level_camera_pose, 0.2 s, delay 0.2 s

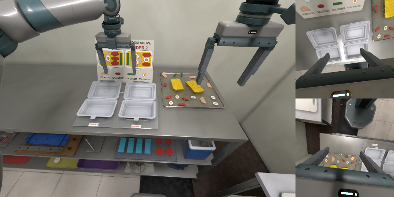R 243 226 323, 0 100 0, -100 0 6, 128. L -135 295 501, 0 100 0, 100 0 -6, 128. Base. Head 4 43. Camera 1348, 0 69 72, 100 0 0
R561556331500600500400500506128 L466574375500600500600500494128 B500500500 E500500

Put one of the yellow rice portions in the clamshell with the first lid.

R561556330 L467574375 B505499513
